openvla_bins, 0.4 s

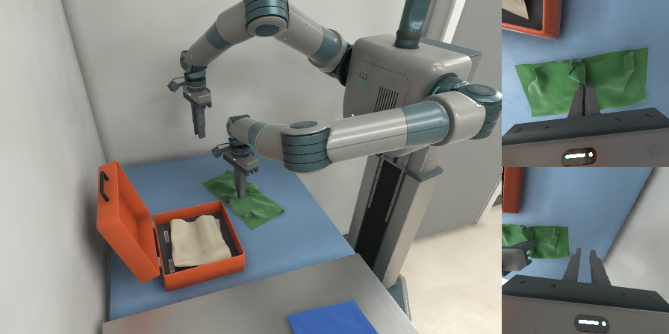R -184 -124 1195, -1 82 57, -54 -48 69, 22. L -36 91 1157, -2 82 57, -63 -45 63, 3. Base. Camera 749, 2 -82 -57

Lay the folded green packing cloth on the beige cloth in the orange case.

128 128 128 128 128 128 43 129 122 123 128 128 128 4 128 128 128
